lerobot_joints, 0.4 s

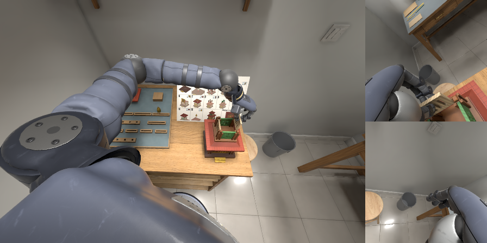R joints -20 132 28 111 101 -50 47, 530 -290 531, 0 0 -100, 100 0 0, 96, tips 15 -12 123, 21 106 124, 4 106 125, -13 107 122, -28 104 102. L joints 73 36 -85 101 69 -50 11, 535 33 278, 1 -1 -100, -56 83 -2, 1, tips 15 -37 124, 24 -54 125, 7 -54 125, -10 -43 56, -22 -42 51. Torso joints 898. Base. Head 35 56. Camera 108 41 768, 46 32 -83, 58 -82 0
{"right_j1.pos": -19.7, "right_j2.pos": 131.9, "right_j3.pos": 27.5, "right_j4.pos": 110.9, "right_j5.pos": 101.0, "right_j6.pos": -49.7, "right_j7.pos": 46.5, "right_grip.pos": 100, "right_thumb_x.pos": 14.9, "right_thumb_y.pos": -12.1, "right_thumb_z.pos": 123.1, "right_index_x.pos": 21.1, "right_index_y.pos": 105.7, "right_index_z.pos": 124.2, "right_middle_x.pos": 4.0, "right_middle_y.pos": 106.3, "right_middle_z.pos": 125.3, "right_ring_x.pos": -12.5, "right_ring_y.pos": 106.7, "right_ring_z.pos": 121.6, "right_little_x.pos": -28.1, "right_little_y.pos": 104.4, "right_little_z.pos": 102.2, "left_j1.pos": 73.0, "left_j2.pos": 35.8, "left_j3.pos": -85.0, "left_j4.pos": 100.8, "left_j5.pos": 68.6, "left_j6.pos": -50.3, "left_j7.pos": 11.2, "left_grip.pos": 1, "left_thumb_x.pos": 15.0, "left_thumb_y.pos": -37.3, "left_thumb_z.pos": 123.7, "left_index_x.pos": 24.3, "left_index_y.pos": -53.5, "left_index_z.pos": 125.2, "left_middle_x.pos": 6.6, "left_middle_y.pos": -53.9, "left_middle_z.pos": 124.9, "left_ring_x.pos": -10.0, "left_ring_y.pos": -43.1, "left_ring_z.pos": 56.2, "left_little_x.pos": -21.8, "left_little_y.pos": -42.0, "left_little_z.pos": 50.5, "t1.pos": 898.5, "forward.pos": 0.0, "left.pos": 0.0, "turn_left.pos": 0.0, "pan.pos": 35.1, "tilt.pos": 56.0}

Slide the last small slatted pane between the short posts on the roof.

{"right_j1.pos": -19.7, "right_j2.pos": 131.9, "right_j3.pos": 27.5, "right_j4.pos": 110.9, "right_j5.pos": 101.0, "right_j6.pos": -49.7, "right_j7.pos": 46.5, "right_grip.pos": 100, "right_thumb_x.pos": 14.9, "right_thumb_y.pos": -12.0, "right_thumb_z.pos": 123.1, "right_index_x.pos": 21.1, "right_index_y.pos": 105.6, "right_index_z.pos": 124.3, "right_middle_x.pos": 3.9, "right_middle_y.pos": 106.3, "right_middle_z.pos": 125.3, "right_ring_x.pos": -12.6, "right_ring_y.pos": 106.7, "right_ring_z.pos": 121.6, "right_little_x.pos": -28.2, "right_little_y.pos": 104.3, "right_little_z.pos": 102.2, "left_j1.pos": 72.5, "left_j2.pos": 35.7, "left_j3.pos": -85.2, "left_j4.pos": 100.5, "left_j5.pos": 68.2, "left_j6.pos": -49.8, "left_j7.pos": 11.1, "left_grip.pos": 0, "left_thumb_x.pos": 15.1, "left_thumb_y.pos": -49.3, "left_thumb_z.pos": 119.7, "left_index_x.pos": 23.1, "left_index_y.pos": -48.6, "left_index_z.pos": 123.3, "left_middle_x.pos": 5.5, "left_middle_y.pos": -47.3, "left_middle_z.pos": 121.8, "left_ring_x.pos": -10.1, "left_ring_y.pos": -42.9, "left_ring_z.pos": 56.0, "left_little_x.pos": -21.5, "left_little_y.pos": -42.0, "left_little_z.pos": 50.4, "t1.pos": 898.5, "forward.pos": 0.0, "left.pos": 0.0, "turn_left.pos": 0.0, "pan.pos": 35.0, "tilt.pos": 56.0}
